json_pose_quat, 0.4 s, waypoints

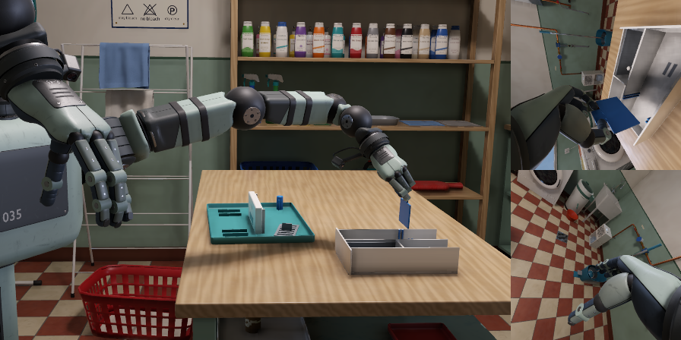R 510 -222 283, 0 0 -100, 100 0 0, 81, tips 13 -10 103, 18 89 104, 3 90 105, -11 90 102. L 547 603 132, 47 34 -81, -59 81 1, 12, tips 14 -22 91, 15 -56 91, 5 -38 54, -9 -33 50. Base. Camera 936 -590 419, -53 83 -19, 84 54 1
{"right": {"position": [0.510, -0.222, 0.283], "rotation": [0.000, -0.707, -0.707, 0.001], "gripper": 0.081, "thumb": [0.013, -0.010, 0.103], "index": [0.018, 0.089, 0.104], "middle": [0.003, 0.090, 0.105], "ring": [-0.011, 0.090, 0.102]}, "left": {"position": [0.547, 0.603, 0.132], "rotation": [0.289, -0.293, 0.906, 0.097], "gripper": 0.012, "thumb": [0.014, -0.022, 0.091], "index": [0.015, -0.056, 0.091], "middle": [0.005, -0.038, 0.054], "ring": [-0.009, -0.033, 0.050]}, "base": [0.000, 0.000, 0.000]}

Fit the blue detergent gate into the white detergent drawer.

{"right": {"rotation": [0.001, -0.707, -0.707, 0.001]}, "left": {"position": [0.550, 0.604, 0.113], "rotation": [0.301, -0.298, 0.900, 0.105], "gripper": 0.000, "thumb": [0.015, -0.025, 0.089], "index": [0.015, -0.052, 0.090], "ring": [-0.009, -0.034, 0.049]}}
